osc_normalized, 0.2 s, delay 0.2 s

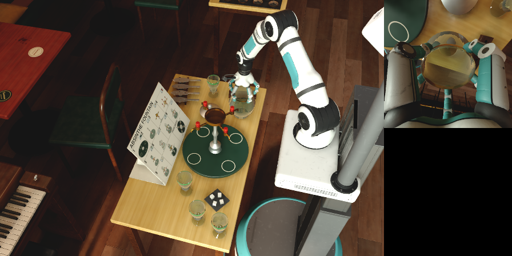R 395 -428 163, 0 0 -100, -54 -84 0, 104, tips 0 -60 147, 57 -18 147, 35 48 147, -36 48 147, -58 -18 147. Base. Camera 204 952 1609, 21 -59 -78, -96 -27 -5

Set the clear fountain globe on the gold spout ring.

[0.011, 0.006, 0.139, 0.000, 0.000, 0.000, -0.12, 0.000, 0.000, 0.000, 0.000, 0.000, 0.000, 0.000, 0.000, 0.000, 0.000, 0.000, 0.000, 0.000, 0.000, 0.000, 0.000, 0.000, 0.000]
